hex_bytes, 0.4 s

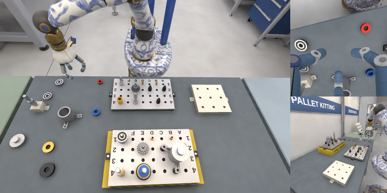R -327 539 475, 1 100 1, 75 0 -66, 54, tips 0 -35 146, 31 18 146, -31 18 147. Base. Camera 1525, 4 85 53, 100 -5 0

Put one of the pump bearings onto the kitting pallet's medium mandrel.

5814629008038137DD9E0800800800800800800800800800800800800
